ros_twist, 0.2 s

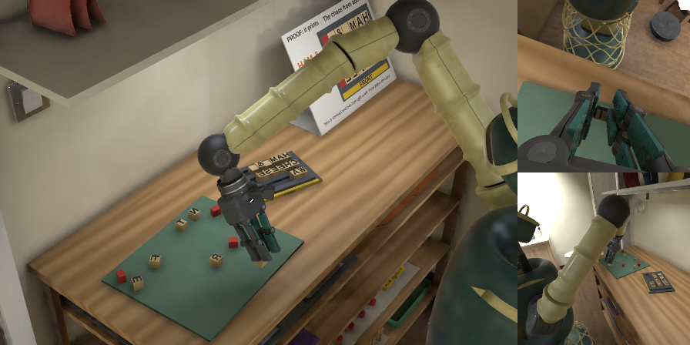R 562 78 85, -49 4 -87, 7 100 0, 21. Base. Camera -11 1078 1150, 41 -69 -60, -86 -51 0

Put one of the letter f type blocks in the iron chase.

twist: {linear: {x: 0.026, y: -0.166, z: 0.032}, angular: {x: -0.02, y: 0.02, z: 0.54}}
gripper: {position: 0.013}
cmd_vel: {linear: {x: 0.000, y: 0.000}, angular: {z: 0.00}}
